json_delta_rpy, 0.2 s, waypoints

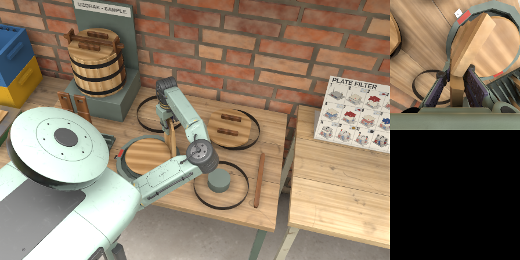R 698 111 164, 0 0 -100, -95 31 0, 14. Base. Camera -174 -586 1423, 56 36 -75, 57 -82 3

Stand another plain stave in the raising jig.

{"arm": {"position": {"x": 0.0, "y": 0.0, "z": -16.0}, "grip": 0.25}, "base": {"forward": -0.4, "left": 0.2, "turn_left": 0.0}}
